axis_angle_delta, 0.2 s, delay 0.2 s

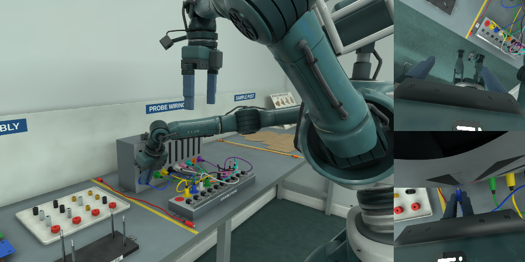R 657 29 58, 37 -10 -92, -26 -97 0, 13. L 360 206 378, 0 0 -100, 0 -100 0, 110. Base. Camera 95 779 450, 42 -88 -22, -90 -43 1

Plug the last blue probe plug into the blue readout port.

right position: 2.0 -0.9 0.2; rotation: 0.08 -0.99 -0.09 2.2; gripper: 0.0
left position: 0.2 0.0 -0.1; rotation: -0.22 0.97 -0.02 0.2
base: 0.0 0.0 0.0
